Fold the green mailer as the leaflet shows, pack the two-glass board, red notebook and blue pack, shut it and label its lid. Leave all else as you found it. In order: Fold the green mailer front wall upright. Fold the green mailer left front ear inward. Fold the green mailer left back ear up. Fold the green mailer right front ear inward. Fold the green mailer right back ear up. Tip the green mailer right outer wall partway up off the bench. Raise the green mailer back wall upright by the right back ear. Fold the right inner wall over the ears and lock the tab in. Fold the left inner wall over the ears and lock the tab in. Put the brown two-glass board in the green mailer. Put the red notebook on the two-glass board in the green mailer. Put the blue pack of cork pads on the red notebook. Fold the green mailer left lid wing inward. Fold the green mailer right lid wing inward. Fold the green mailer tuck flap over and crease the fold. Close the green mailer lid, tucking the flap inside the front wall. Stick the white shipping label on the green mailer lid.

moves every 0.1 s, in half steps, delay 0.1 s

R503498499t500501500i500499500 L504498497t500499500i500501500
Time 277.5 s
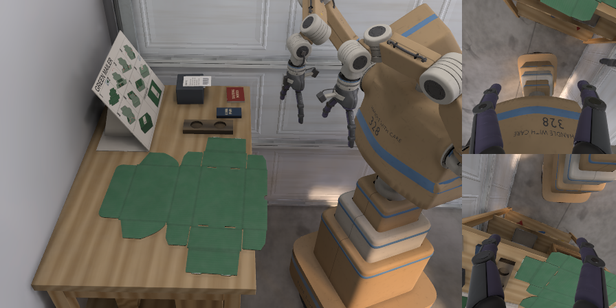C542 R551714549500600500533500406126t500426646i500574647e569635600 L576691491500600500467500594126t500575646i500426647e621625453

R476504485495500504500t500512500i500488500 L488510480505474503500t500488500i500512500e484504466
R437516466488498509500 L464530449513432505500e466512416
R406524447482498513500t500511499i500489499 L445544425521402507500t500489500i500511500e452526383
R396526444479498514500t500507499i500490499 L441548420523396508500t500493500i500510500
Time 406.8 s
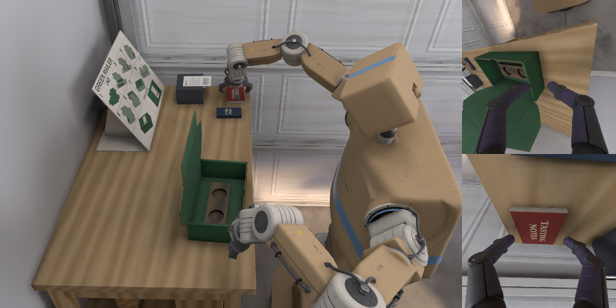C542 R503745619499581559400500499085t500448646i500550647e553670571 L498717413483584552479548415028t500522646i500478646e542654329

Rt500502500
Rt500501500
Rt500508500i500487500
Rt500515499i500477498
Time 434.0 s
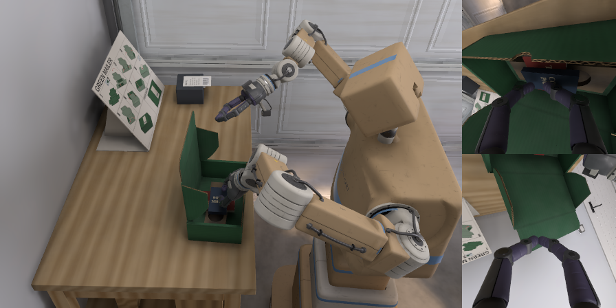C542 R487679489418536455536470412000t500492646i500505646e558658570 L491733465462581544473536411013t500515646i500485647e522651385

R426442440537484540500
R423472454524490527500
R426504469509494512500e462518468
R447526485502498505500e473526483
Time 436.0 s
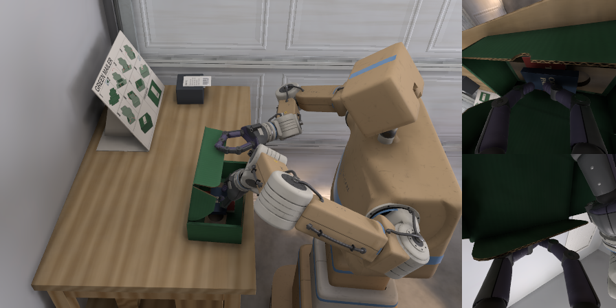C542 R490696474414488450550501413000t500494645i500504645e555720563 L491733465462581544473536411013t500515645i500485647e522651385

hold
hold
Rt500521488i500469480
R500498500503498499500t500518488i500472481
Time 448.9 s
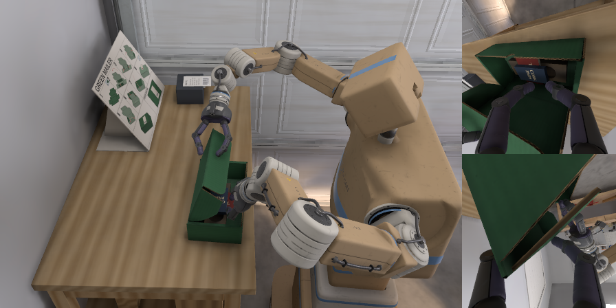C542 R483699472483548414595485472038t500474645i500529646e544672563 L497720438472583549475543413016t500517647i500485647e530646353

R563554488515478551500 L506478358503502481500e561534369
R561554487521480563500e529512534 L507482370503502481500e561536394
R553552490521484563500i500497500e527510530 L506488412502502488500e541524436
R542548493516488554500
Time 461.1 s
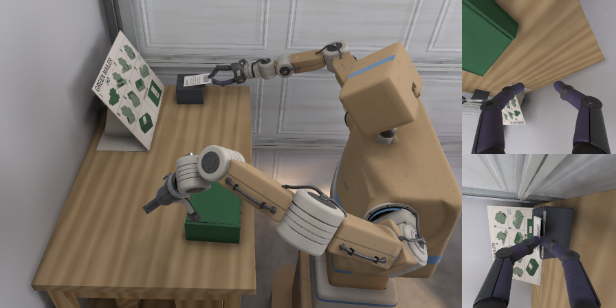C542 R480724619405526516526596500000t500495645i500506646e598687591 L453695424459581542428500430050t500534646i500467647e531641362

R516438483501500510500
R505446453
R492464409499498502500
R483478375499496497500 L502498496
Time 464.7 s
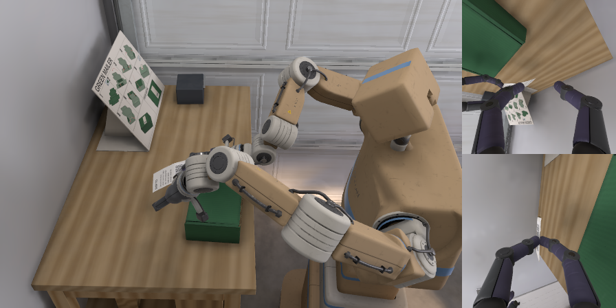C542 R471707464409540512541591503000t500495645i500506646e553654500 L463694426464581546422500437050t500534646i500467647e535640357

B453538451
B458534456
B465528463
B476519474
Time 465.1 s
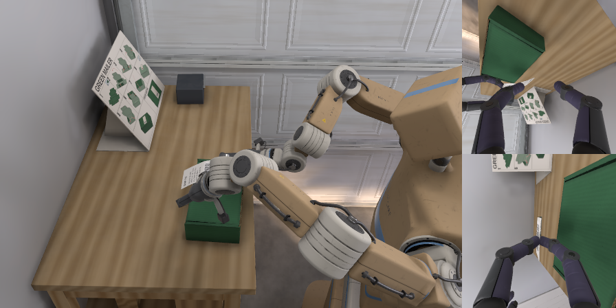C542 R489707464411540524541591498000t500495645i500506646e575655490 L477695427470581550415501448050t500534646i500467647e539641352

B488509487
hold
hold
hold
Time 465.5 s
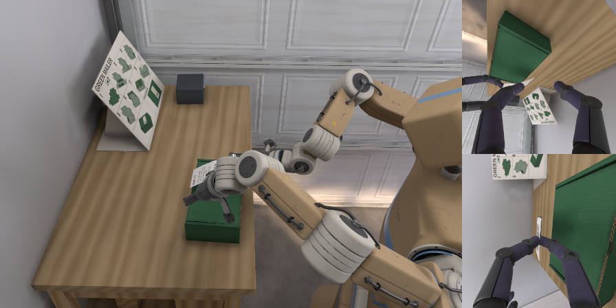C542 R492708465412540526541591497000t500495645i500506646e579655488 L479695428471581551413500450050t500534646i500467647e540641351

hold
hold
hold
hold
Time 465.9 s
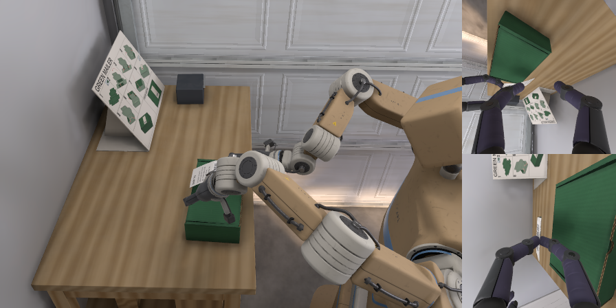C542 R493707465412540526541591497000t500495645i500506646e579655487 L479695428471581551413501450050t500534646i500467647e540640350

R504516497497502489500 L504522534
R506534492495504479500 L508548566
R514542494496504478500 L508562586
R522538498499502481500 L508558586
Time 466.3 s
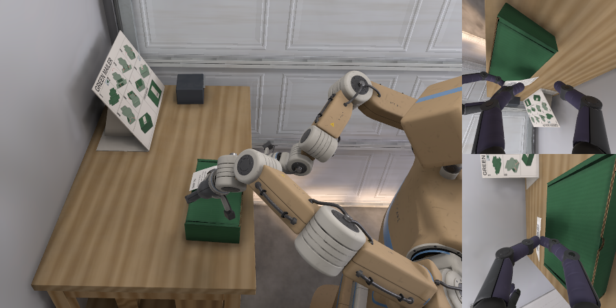C542 R493713464417550526550586494000t500495645i500506646e578657486 L480703438471581551413501450050t500534646i500467647e537645359

R526536498498500483500 L509558584
R524534497498500483500 L509560580501500503500
R521534500498500483500 L509560580
R513528500499500486500 L508556574
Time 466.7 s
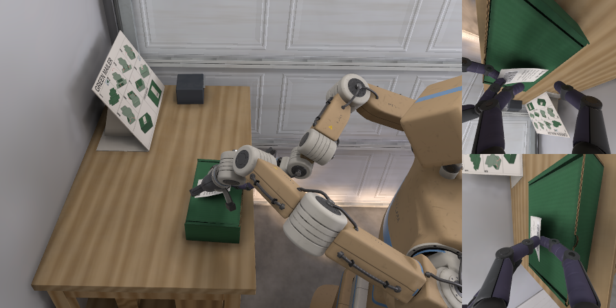C542 R498721463424560526560579493000t500495645i500506646e577659486 L481716455471581551413500450050t500534646i500467647e535653374

R509516500499500490500 L507550558
L508542540
L510536519
L509530505i500496500
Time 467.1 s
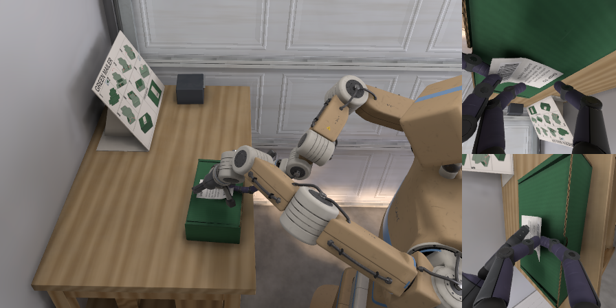C542 R499724463427563525564577493000t500496645i500506646e577660486 L481725465471581551413501450048t500534646i500470647e536661383

L507518499i500496500
Li500495500
hold
Li500495500
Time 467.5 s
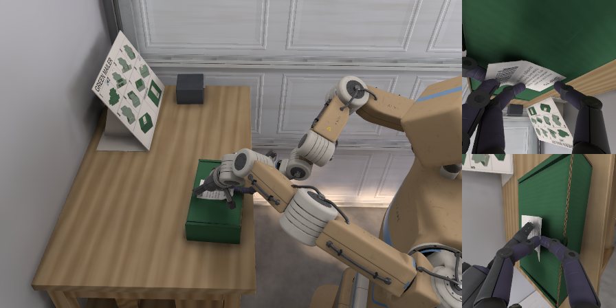C542 R499724463427563526564577493000t500496645i500506646e577660486 L481726465470581551414500450048t500533646i500469646e536662383

Rt500515492i500475485 L508510498i500494500
Rt500505498i500491496 Li500494501
Rt500499500i500501500 L508510498i500494501
Rt500496500i500503500 Li500494501
Rt500494500i500504500 Li500494501
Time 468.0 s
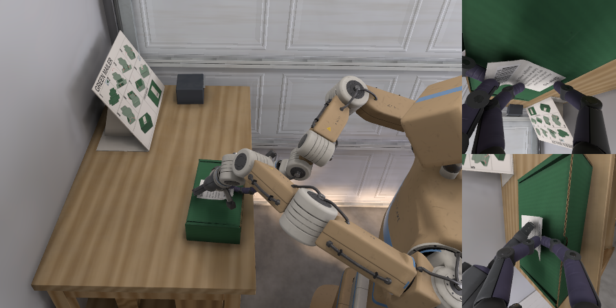C542 R499724463427563525564577493000t500497644i500510647e577660486 L481727465470581551414500450049t500533646i500467647e536662383

Rt500484501i500509499
Rt500481502i500510499
Rt500478503i500509498 Lt500502501
Rt500478504
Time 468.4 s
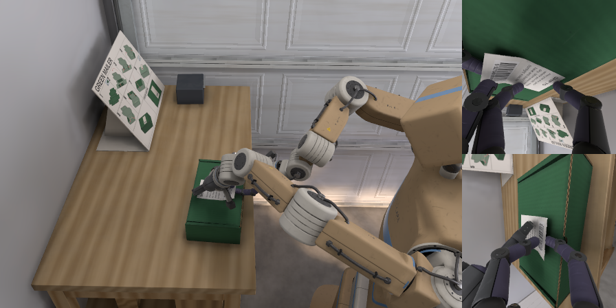C542 R499725463427563525564577493009t500491642i500517646e577660486 L480726465471581551414501449048t500531645i500466647e536662384

Rt500478505i500506499 Lt500504501
Rt500479505 Li500496499
Rt500479505i500505501 Lt500503501
Rt500479505i500504502 Lt500503501i500496499
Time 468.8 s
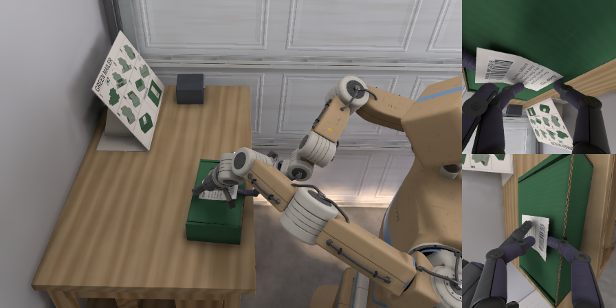C542 R500725463427563525564577493018t500485643i500519645e577660486 L480726465471581551414502449049t500533646i500468647e536662384

Rt500479505i500503502
Rt500479505i500503502 Lt500504501
Rt500479505
Rt500479504i500502502 Li500494499
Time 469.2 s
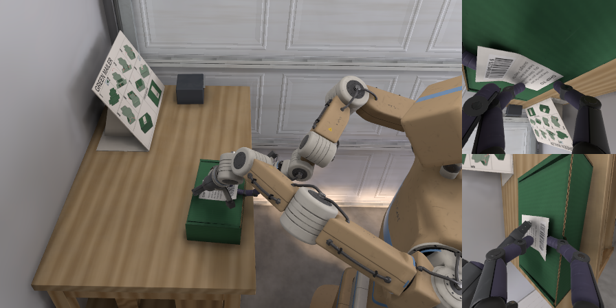C542 R500725462427563525564577493020t500482645i500519646e577660486 L480726465472581551414502449047t500533646i500469647e536663384

R493490505 Li500493499
R503490506
R515488510e506484506 Lt500504500i500491500
R524488515t500481503e512470507
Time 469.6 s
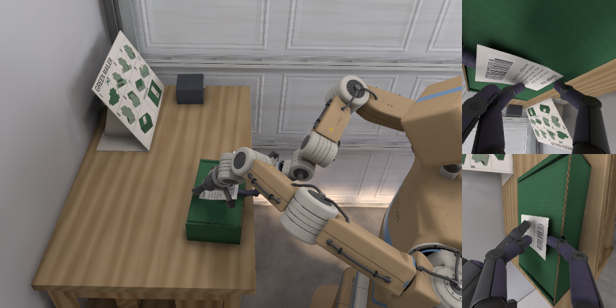C542 R502725462426563525564577493026t500477647i500520648e577659486 L481726465472581551414502449051t500534646i500466646e536662384

R529486522t500485502i500501500e517464511
R527484546t500489502e520464531 Li500499500
R521478575t500492501i500499499 Lt500499500i500503500
R511474590498502495500t500494501 Li500503500
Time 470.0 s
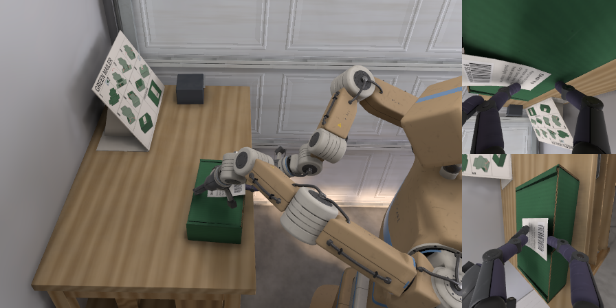C542 R507722470426563525563577493037t500466649i500520647e581651492 L482727465470581551414500450057t500535646i500461646e536662384

R507474597500500484500t500510498i500499499 Lt500501501i500504501
R496464600496498473500t500514498i500499500 Li500505500
R486458606497498464500t500513498i500499500 Li500504500
R483454611497498460500
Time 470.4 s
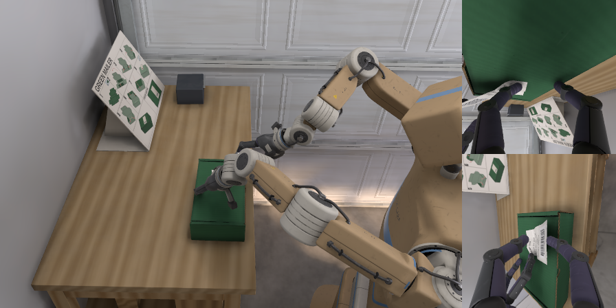C542 R506717491438575524576565492024t500478647i500519647e588648508 L482727465470580551413499450051t500533646i500465646e536662383

R483456604498498462500t500503499i500499500
R490470565496498478500 Lt500503501
R498486521i500499500
Lt500504501
